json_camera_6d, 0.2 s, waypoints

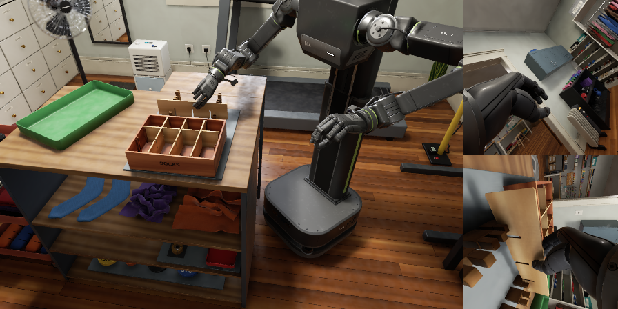R -131 -190 1251, -66 57 49, -9 58 -81, 7, tips 12 29 104, 20 50 105, 5 49 105, -8 34 56, -18 32 50. L 214 -28 814, -67 72 17, 60 40 69, 13, tips 13 -26 104, 20 -52 105, 5 -52 105, -9 -34 55, -18 -33 50. Base. Camera 1320, -2 -77 -64
{"right": {"position": [-0.131, -0.190, 1.251], "rotation": [0.747, 0.578, 0.329, -0.093, 0.581, -0.809], "gripper": 0.007, "thumb": [0.012, 0.029, 0.104], "index": [0.020, 0.050, 0.105], "middle": [0.005, 0.049, 0.105], "ring": [-0.008, 0.034, 0.056], "little": [-0.018, 0.032, 0.050]}, "left": {"position": [0.214, -0.028, 0.814], "rotation": [-0.430, -0.572, 0.698, 0.601, 0.396, 0.695], "gripper": 0.013, "thumb": [0.013, -0.026, 0.104], "index": [0.020, -0.052, 0.105], "middle": [0.005, -0.052, 0.105], "ring": [-0.009, -0.034, 0.055], "little": [-0.018, -0.033, 0.050]}, "base": [0.000, 0.000, 0.000]}

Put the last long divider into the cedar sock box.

{"right": {"position": [-0.131, -0.191, 1.251], "rotation": [0.748, 0.574, 0.333, -0.081, 0.577, -0.812], "gripper": 0.000, "thumb": [0.012, 0.034, 0.104], "index": [0.020, 0.043, 0.105], "middle": [0.005, 0.044, 0.105], "ring": [-0.009, 0.033, 0.055], "little": [-0.018, 0.032, 0.050]}, "left": {"position": [0.214, -0.028, 0.814], "rotation": [-0.431, -0.572, 0.698, 0.601, 0.396, 0.694], "gripper": 0.013, "thumb": [0.012, -0.026, 0.104], "index": [0.019, -0.052, 0.106], "middle": [0.005, -0.052, 0.105], "ring": [-0.009, -0.034, 0.054], "little": [-0.018, -0.032, 0.049]}, "base": [0.000, 0.000, 0.000]}
